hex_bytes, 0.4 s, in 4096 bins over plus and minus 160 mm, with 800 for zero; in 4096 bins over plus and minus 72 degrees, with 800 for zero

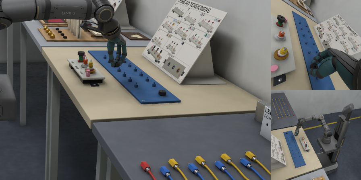R -34 389 1475, 0 100 0, 58 0 82, 17, tips 13 25 104, 20 52 105, 6 56 105. Base. Camera 470, 3 31 95, 100 -8 0

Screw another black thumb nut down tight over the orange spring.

B0B89B79E7FE800640FA5800800800800800800800800800800800800
